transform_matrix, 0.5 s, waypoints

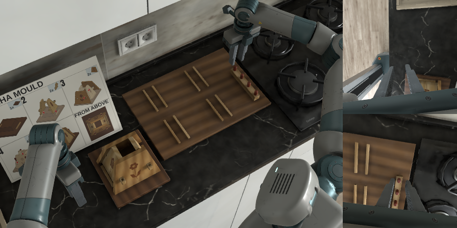R 628 -457 92, 0 0 -100, -17 -99 0, 32. L 508 330 207, -24 1 -97, 97 0 -24, 33. Base. Camera -41 471 1430, 40 -36 -84, -66 -75 1
right matrix: 0.985 -0.171 0.001 0.628 -0.171 -0.985 0.001 -0.457 0.000 -0.001 -1.000 0.092; gripper: 0.032
left matrix: 0.003 0.970 -0.241 0.508 1.000 -0.001 0.008 0.330 0.007 -0.241 -0.970 0.207; gripper: 0.033
base: 0.000 0.000 0.000

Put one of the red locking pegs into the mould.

right matrix: 0.985 -0.171 0.004 0.628 -0.171 -0.985 -0.002 -0.455 0.004 0.002 -1.000 0.080
left matrix: 0.002 0.969 -0.249 0.508 1.000 -0.001 0.006 0.330 0.005 -0.249 -0.969 0.206
base: 0.000 0.000 0.001
